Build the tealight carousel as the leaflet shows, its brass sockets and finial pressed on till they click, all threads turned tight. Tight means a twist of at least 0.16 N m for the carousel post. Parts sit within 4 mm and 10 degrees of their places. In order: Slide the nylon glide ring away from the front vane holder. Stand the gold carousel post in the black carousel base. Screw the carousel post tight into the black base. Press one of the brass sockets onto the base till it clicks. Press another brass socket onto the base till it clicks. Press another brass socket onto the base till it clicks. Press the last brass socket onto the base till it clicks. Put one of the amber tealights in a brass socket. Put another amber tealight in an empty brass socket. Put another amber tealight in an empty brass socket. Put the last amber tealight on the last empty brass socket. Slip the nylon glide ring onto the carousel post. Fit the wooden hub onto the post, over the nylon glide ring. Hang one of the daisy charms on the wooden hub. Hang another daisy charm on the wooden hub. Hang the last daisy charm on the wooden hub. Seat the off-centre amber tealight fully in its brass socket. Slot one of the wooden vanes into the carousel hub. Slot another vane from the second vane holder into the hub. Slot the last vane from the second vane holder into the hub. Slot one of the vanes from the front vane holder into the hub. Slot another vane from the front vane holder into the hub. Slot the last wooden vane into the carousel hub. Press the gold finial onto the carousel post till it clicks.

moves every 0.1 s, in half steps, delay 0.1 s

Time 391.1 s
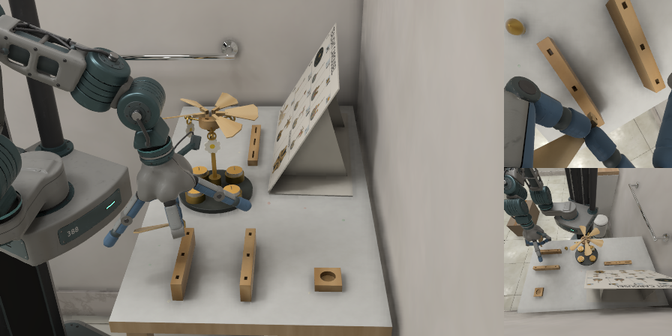C531 R464670487515599500523497403000t500490626i626500636m500509626r372500635e389574487

R515432564500462504500
R515436566500462504500
R515440568498464506500
R513448572498464508500
R513456576498464508500
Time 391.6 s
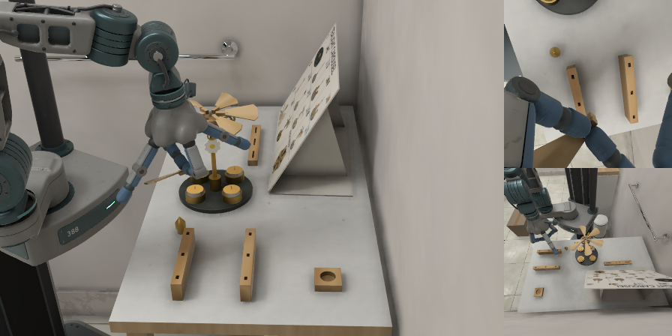C531 R467652504511599503555497416000t500490626i626500636m500509626r372500635e391573489

R512466580496464510500
R512476586496464510500
R512488592498464506500
R508496594500464502500
R508502596502464500500
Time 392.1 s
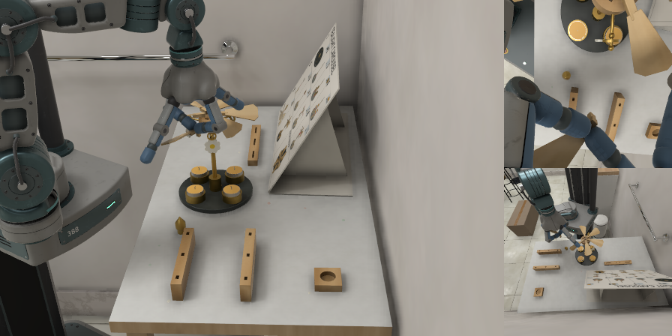C531 R470644526503600502579499439000t500490626i626500636m500509626r372500635e403574493

R508508598504464500500
R508508590504468500500
R509508576504472498500
R505516548506482498500
R504522522508492498500
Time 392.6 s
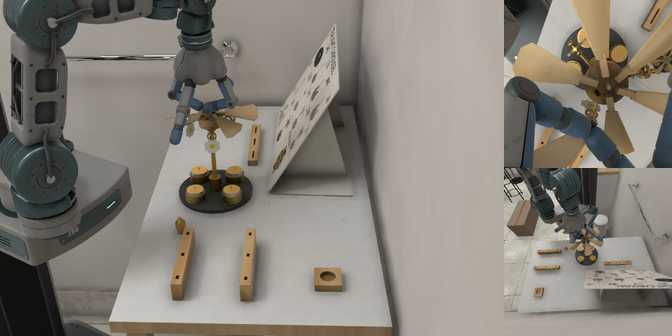C531 R472646549502600504594500465000t500490626i626500636m500509626r372500635e415575502

R500516504
hold
hold
hold
hold
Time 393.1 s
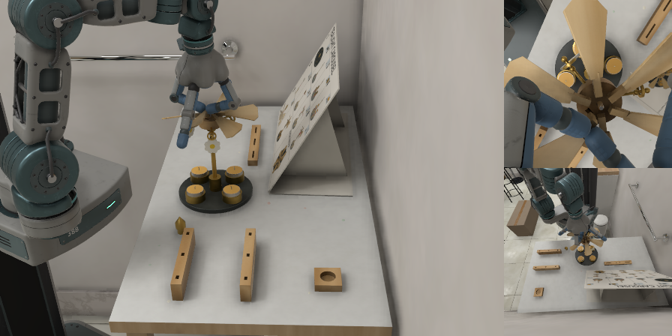C531 R473649553502600508595500469000t500490626i626500636m500509626r372500635e416575503

R500500500500504500500
R498500500502508498500
R496502500504512498500
R494502500504514498500
R498502500502512498500
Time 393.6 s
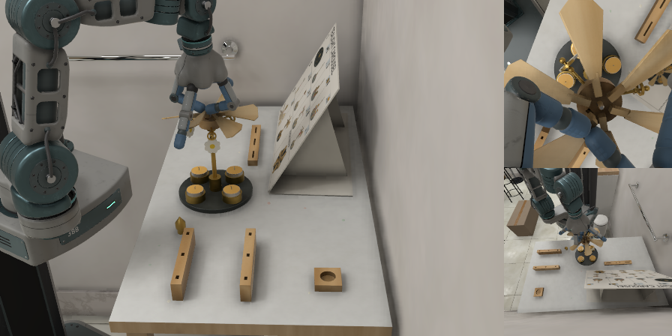C531 R472649553504600509593500464000t500490626i626500636m500509626r372500635e414575502

R498504500
R500504500
R500504500
R500506500
R500510500
